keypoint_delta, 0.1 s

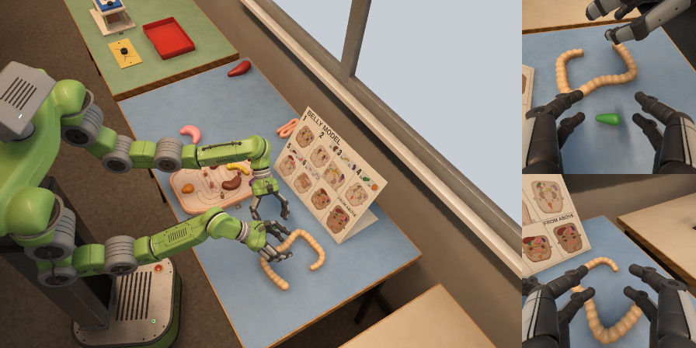R 71 1177 614, 81 59 1, 2 0 -100, 58, tips 18 -37 147, 18 37 147, -18 30 147, -18 -30 147. L 33 1232 750, 19 73 -65, -96 0 -28, 73, tips 18 44 147, 18 -45 147, -18 -45 146, -18 45 147. Base. Camera 1316, 0 79 61, 100 0 0

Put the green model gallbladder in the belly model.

R500500500500499495499499504t500501500i500500500m500500500r500500500 L501537495504501501495501499m500500500r500500500 B500500500
